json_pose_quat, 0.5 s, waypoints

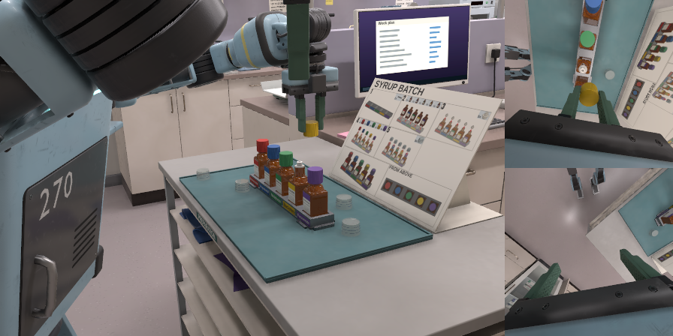R 426 -75 400, 0 0 -100, 0 100 0, 110. L 451 399 215, 1 0 -100, 91 41 1, 31. Base. Camera 424 -631 457, -10 95 -31, 100 9 -5
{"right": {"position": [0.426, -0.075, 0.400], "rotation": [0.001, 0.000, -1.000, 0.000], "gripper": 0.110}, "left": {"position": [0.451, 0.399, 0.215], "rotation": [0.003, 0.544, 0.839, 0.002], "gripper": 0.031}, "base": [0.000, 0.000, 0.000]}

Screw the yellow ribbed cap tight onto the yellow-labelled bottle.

{"right": {"position": [0.425, -0.075, 0.401]}, "left": {"position": [0.425, 0.408, 0.206], "rotation": [0.004, 0.474, 0.880, -0.002], "gripper": 0.020}}
